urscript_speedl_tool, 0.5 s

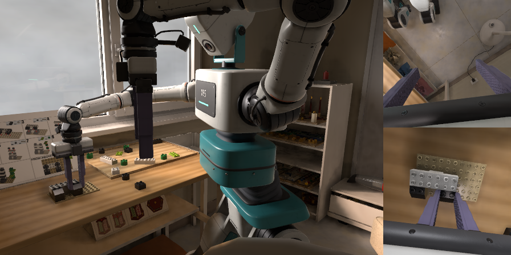R -420 423 938, 0 100 0, 73 0 68, 31. L -99 151 543, 0 100 0, 25 0 -97, 128. Base. Camera 467, 0 22 98, 100 0 0

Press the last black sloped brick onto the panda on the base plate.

speedl(in_tool([-0.001, -0.001, -0.016, 0.01, -0.01, 0.00]), a=5) # right
rq_move(166) # right
speedl(in_tool([0.000, 0.000, 0.000, 0.00, 0.00, 0.00]), a=5) # left
rq_move(0) # left
set_base([0.000, 0.000, 0.000])
